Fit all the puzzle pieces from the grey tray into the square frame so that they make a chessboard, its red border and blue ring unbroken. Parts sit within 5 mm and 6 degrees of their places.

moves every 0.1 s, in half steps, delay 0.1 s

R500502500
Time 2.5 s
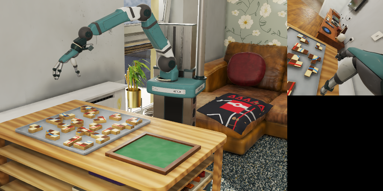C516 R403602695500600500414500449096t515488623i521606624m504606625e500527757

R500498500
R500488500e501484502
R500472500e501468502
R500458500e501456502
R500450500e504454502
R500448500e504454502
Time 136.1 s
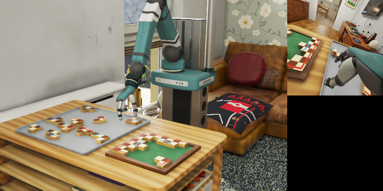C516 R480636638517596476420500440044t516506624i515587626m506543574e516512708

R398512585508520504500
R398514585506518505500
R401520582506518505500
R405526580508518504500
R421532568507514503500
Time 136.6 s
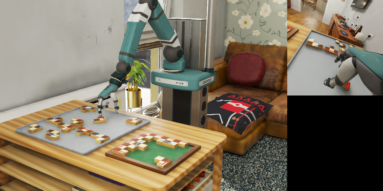C516 R456639659510597480411500454044t516506624i515587626m506543574e506513715

R443534548505510504500
R468528528
R485516513501502502500
hold
hold
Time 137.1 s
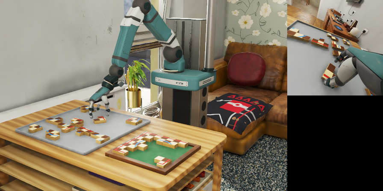C516 R445645667508598482408500460044t516506624i515587626m506543574e498517717

hold
R500510500
R500520500
R500528500
R500532500
R500522500
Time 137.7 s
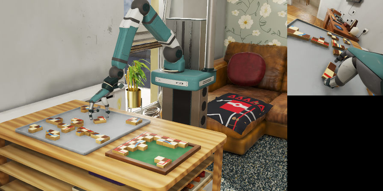C516 R445648668508598482408500460044t516506624i515587626m506543574e496519715

hold
hold
hold
Rt500505500i500497500
hold
Rt500505500i500497500
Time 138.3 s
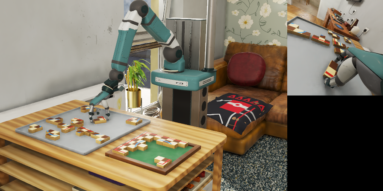C516 R445650668508598482408500460041t516509624i515586626m506543574e495520714

Rt500504500i500497500
Ri500496500
Rt499500500i500500499
Rt500504500i500496500m500500499
Rt500506500i500495500m500500497
R500490500t501507500i501493500
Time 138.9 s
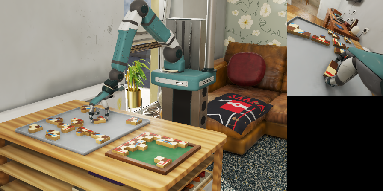C516 R445650668508598482408500460036t515512624i515583625m506543573e495520714

R500468500m500500497
R517460490500496500500i500493500m500500497
R552470470500488500500m500500497
R572494459500482500500t500507499m500500497
R565520461500484500500
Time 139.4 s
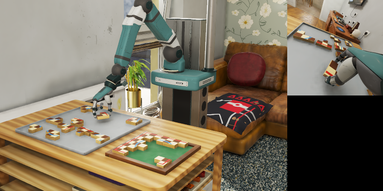C516 R452643664509598482411500455036t516512625i515583626m506543568e500516716

R543536474500488500500m500500497
R522540487
R508530497494508495500
R501518502483526490500
R501508504469538488500
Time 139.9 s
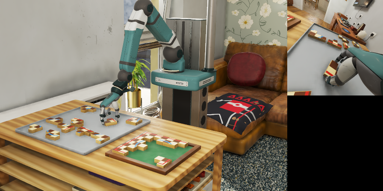C516 R459650660511597480412500453035t515513624i515583626m506543565e501519710

R501506509461544486500
R501508509454546486500
R501510509450544489500
R501510509453536492500
R501510509458528496500
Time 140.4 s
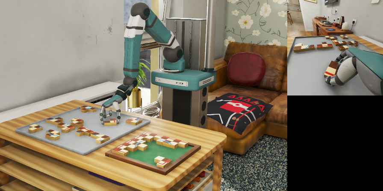C516 R460651660506581442401500489035t515513624i515583626m506543565e496524708

R502508506469518498500
hold
hold
R498502501500500500500
hold
hold
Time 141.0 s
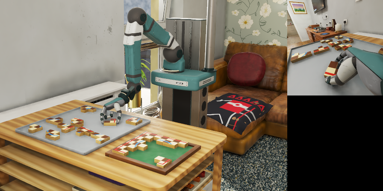C516 R460651660500570429400500500035t515513624i515583626m506543565e492530704

Rt500505500i500495500m500501500
Rt500502500i500498500
Rt500499500i500501500m500499500
Rt500497500i500503500m500499500
Rt500496500i500504500
hold
R500500500t500497500i500501500m500500504
R500482500m500500506
R500464500503498500500m500500506
R500464497521488502500m500500505
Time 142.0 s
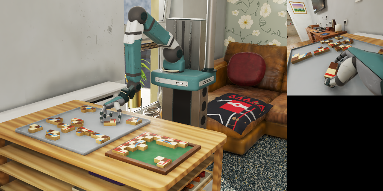C516 R460649661500570429400500500043t515507624i515587626m506543570e493529705

R499476496542474504500
R500486493557458508500
R503490493563448512500m500501501
R503494493559440517500
R504496495553434523500
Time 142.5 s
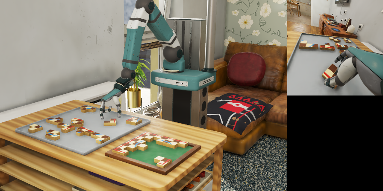C516 R460644661511593465405499468043t515507624i515587626m506543574e502516713

R507498495547430528500
R508500494542430532500
R511502495535430536500
R510502497531430540500
R513504501527430545500
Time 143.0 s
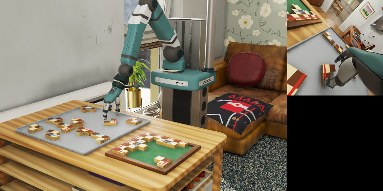C516 R461644661491600505442499419043t515507624i515587626m506544574e506514713

R514504502523432550500
R515508504517436554500
R516508506511444556500
R512508506506458547500
R506508505503474535500
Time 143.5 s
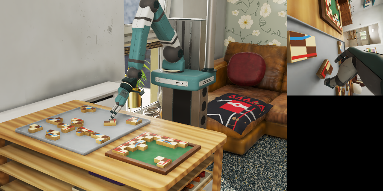C516 R463644662445583503494500400043t515507624i515587626m506544574e507515710

R504506502501486519500
hold
hold
hold
R500512500498500501500
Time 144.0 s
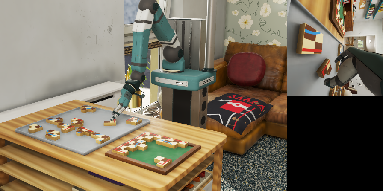C516 R463644662435576498503500400043t515507624i515587626m506544574e506517708

R501520502
R501530502
R500530500
R500522500
hold
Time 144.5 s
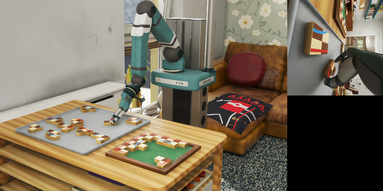C516 R463649662435576498503500400043t515507624i515587626m506544574e504521705

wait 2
Rt500505500i500497499
hold
Rt500505500i500496500
Rt500504500i500494500
Rt500499500i500499500
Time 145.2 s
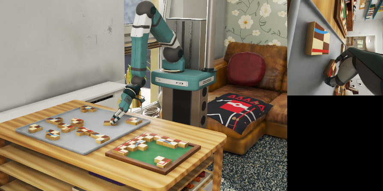C516 R463650663435576498503500400038t515511624i515584625m506544574e503522704

Rt500503500i501496500
Rt500507500i501494500m500500497
hold
R497502500500506490500t501507500i501493500m500500497
R494500499500516476500i500493500m500500497
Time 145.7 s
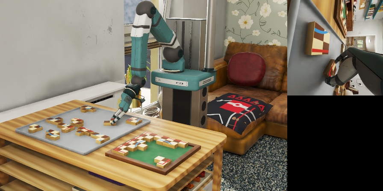C516 R463650663435576498503500400036t515512624i515582625m506544572e503522704

R493500497497528465500m500500497
R493498497495536459500m500500497
R492500499493542456500
R492500499490546458500m500500497
R492500499488548462500
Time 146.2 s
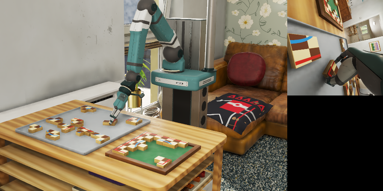C516 R463650662461592509478500403036t515512625i515582625m507544567e505518708

R493502500485548464500
R491502501482550468500
R492502503479550471500
R493502505479550473500
R495504506475550476500
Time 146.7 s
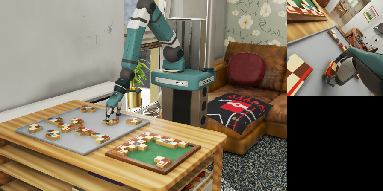C516 R462649662494600504438500421036t515512625i515582625m507544565e503517710

R495504506474550477500
R497504507471550479500
R499506508467550482500
R499506508464548484500
R499506508461546486500
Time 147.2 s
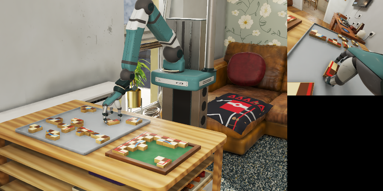C516 R462650663511597477410500456036t515512625i515582625m507544565e501518711

R500506507457544488500
R501508509459538490500
R503508508461532493500
R501498504473520497500
R500484500494504499500
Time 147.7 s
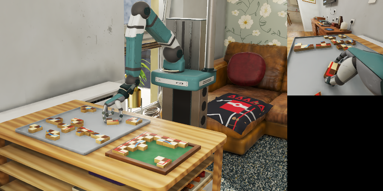C516 R462650663506581442400500490036t515512625i515582625m507544565e496523708

R503464490514488502500
R512448482527476503500
R534446461525470504500
R563458436512468504500
R584476418504468502500
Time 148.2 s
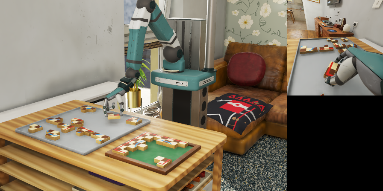C516 R465640660511586450402500480036t515511625i515582625m507544565e505514714

R593484410500468500500
R596490407499470498500
R597492405499470498500
R598496406499470498500
R598498406499472498500
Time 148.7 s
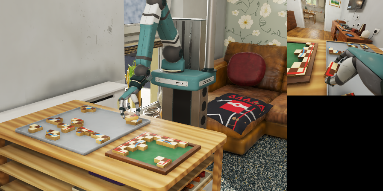C516 R488636639522587456411500454036t515511625i515582625m507544565e517512708

R599502405499472498500
R599504405499474498500
R598504406499474498500
R598506406499476498500
R598510406499476498500
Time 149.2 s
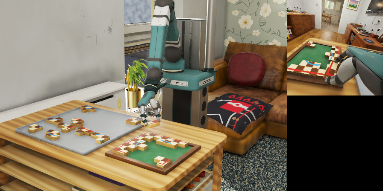C516 R512635615532587463425500434036t515511625i515582625m507544565e527516698

R599512408497478500500
R596516410497480500500
R592520412499482498500
R578526427500486500500
R555530449500490500500
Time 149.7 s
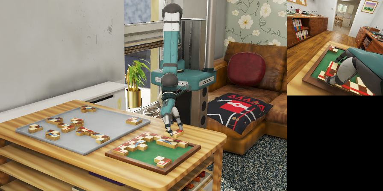C516 R536638593539587470438500421036t515511625i515582625m507544565e536526687

R531526471
R514516488497498500500
hold
hold
hold
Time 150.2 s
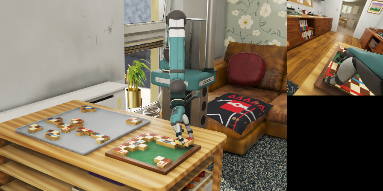C516 R544643585540587471442500418036t515511625i515582625m507544565e539532682

R500504500498502497500
R500508500497504495500
R498512501498504497500
R498514501
R500516500
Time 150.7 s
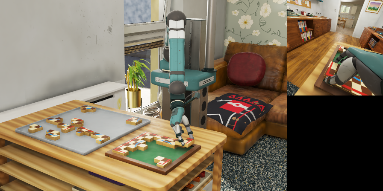C516 R544644585541586469440500420036t515511625i515582625m507544565e539533681

R500516500
R498512501
R497506502
R498510501
R498516501
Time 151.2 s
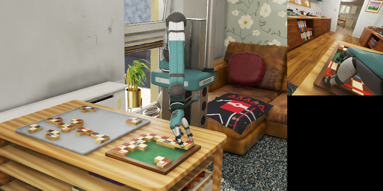C516 R544646586541586469440500420036t516511625i515582625m507544565e539534680

R501514502
R502508503
hold
hold
hold
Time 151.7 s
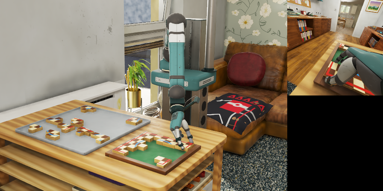C516 R544649586541586469440500420036t516511625i515582625m507544565e539536679

Rt500504500i501497500
Rt501500500i500499500
R500500500t500498500i500502500
Rt500496500i500504500
hold
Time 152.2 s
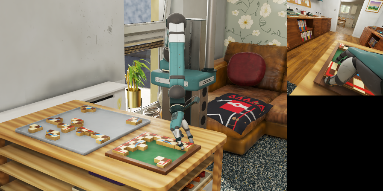C516 R544648586541586469440500420039t516510625i515583626m507544565e539536679

Ri500503500m500500502
Rm500499505
Rm500500506
R500494500t499499500m500500506
R500480500
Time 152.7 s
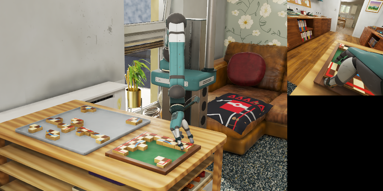C516 R544648586541586469440500420043t516507625i515587626m507543571e539535679

R498470501
R500468503m500500501
R500478500
R502490499
hold
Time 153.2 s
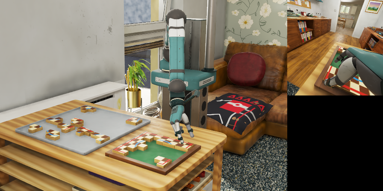C516 R544642586541586469440500420044t515506625i515587626m507543574e539531682

R500502500
hold
R485494506501500502500t500510500i500489500
R461480518503502505500
R429472531509504509500t500510500i500489500
R402476542511504512500t500509500i500494500
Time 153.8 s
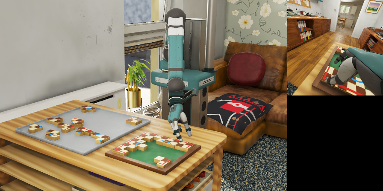C516 R540640587540587470440500420033t515513625i515579626m507543574e538529684

R385484549513504515500t501501499i501495499
R381488553513504515500t501515497i502481496m500500498
R378492552513502515500t500503499i500496499m500500501
R375494552513502518500t500514497i501488497m500500499
R376498554514502517500t500495501i499509502m500500501
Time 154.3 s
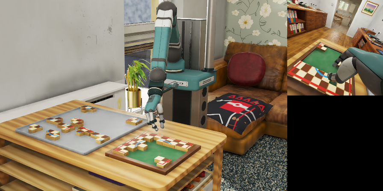C516 R513635600528593478437500422012t516526623i516563623m507543573e527522692

R376498554513502515500i499509502
R378498552513500515500
R375500552513500515500
R373504553513498515500
R375506555512498516500
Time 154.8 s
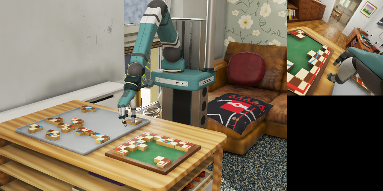C516 R481634613514598489436500423021t515522624i515572625m507543574e516520698

R376506554512496516500
R376506554512496516500
R376508554513496515500
R376512556513496515500
R377514555512494516500
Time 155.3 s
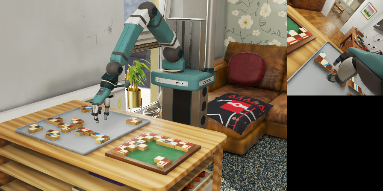C516 R450635627500600500438500421021t515521624i515572625m507543574e504523702

R377516555512494516500
R381520553512494516500
R385526552512494516500
R404532544508496514500
R432536531505498511500
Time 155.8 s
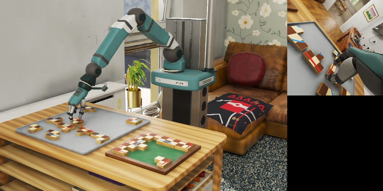C516 R419640640486598511442501418021t515521624i515572625m507543574e490531705

R462528519
R484516509
hold
hold
hold
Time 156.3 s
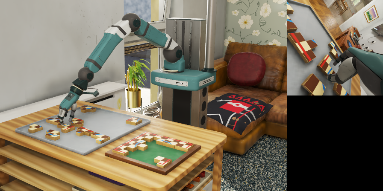C516 R409645645482597513443500418021t515521624i515572625m507543574e485537706

R501510502501498502500
R501520502
R502528499
R499528498
R500520500
R500510500
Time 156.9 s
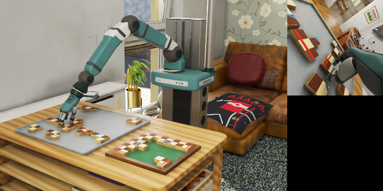C516 R409649645481597513444500417021t515521624i515572625m507543574e484539705

hold
hold
Rt500505500i500495500
hold
Ri500494500
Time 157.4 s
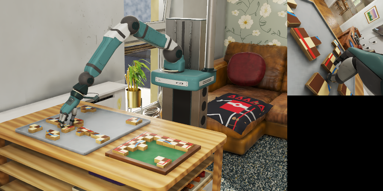C516 R409650645481597513444500417018t516523624i515570626m507543574e483540704

Rt499503500i500494500
Rt499500500i500497499
Rt500505499i501495498m500500498
R500502500499502498500t501507498i501495498m500500497
R497502500491516491500t501508499i501494499m500500497
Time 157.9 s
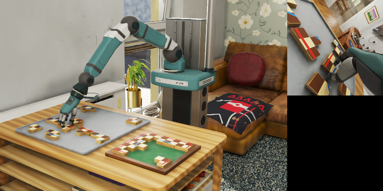C516 R409650645481597513444500417015t515525624i515566625m507543573e483540705

R496500501486530483500m500500497
R494500502479542478500t501506499m500500497
R494502502475548476500m500500497
R494504502472550478500
R495504503471550479500m500500497
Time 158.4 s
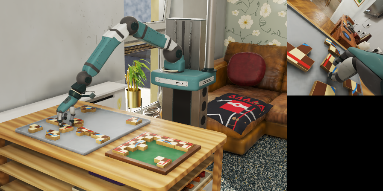C516 R409650645500600500421500439014t515526624i515566626m507544568e482541705

R496504505468550483500
R497504507465548485500
R499504506462548488500m500501498
R499506506461546491500
R501506504463540492500
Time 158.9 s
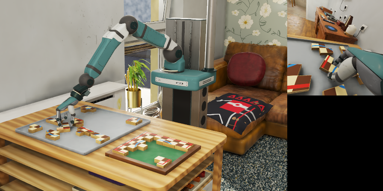C516 R409651645507594468402500478014t515526624i515566625m507544565e482540707

R500504503468530496500
R500488500487512499500
R500470497506494501500
R512452489517482503500
R531450478518476502500
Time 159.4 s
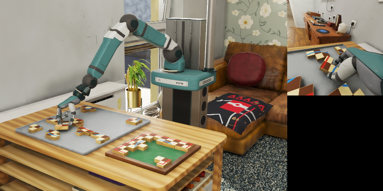C516 R409647644504589455400500491014t516526624i515566625m507545564e482538708

R560458457513476501500
R588470440506478501500
R604482429500478500500
R608488428500478500500
R608494428500478500500
